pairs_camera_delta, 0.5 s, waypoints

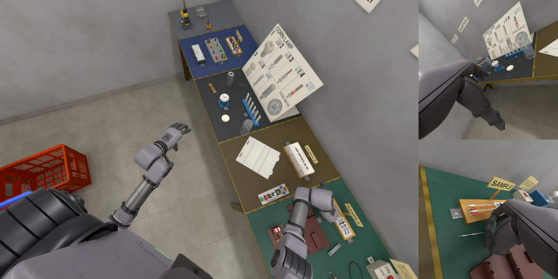R 560 348 808, 2 37 93, 86 47 -21, 0, tips 15 41 108, 21 50 109, 5 43 68, -11 40 61, -27 38 55. L -134 -1 778, 18 7 98, -49 87 3, 96, tips 15 12 123, 26 -105 124, 5 -106 125, -16 -106 122, -40 -102 103. Base. Camera 885, 0 -36 -93

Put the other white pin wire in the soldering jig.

R: position x=+0 y=-9 z=-23 thumb thumb_x=+1 thumb_y=+3 thumb_z=-1 index index_x=+0 index_y=-4 index_z=-2 middle middle_x=+0 middle_y=+1 middle_z=-3 ring ring_x=+0 ring_y=+1 ring_z=-3 little little_x=+0 little_y=+1 little_z=-2 | L: position x=+0 y=+0 z=+0 thumb thumb_x=+0 thumb_y=+0 thumb_z=+0 index index_x=+0 index_y=+0 index_z=+0 middle middle_x=+0 middle_y=+0 middle_z=+0 | base forward=+0 left=+0 turn_left=+0.0
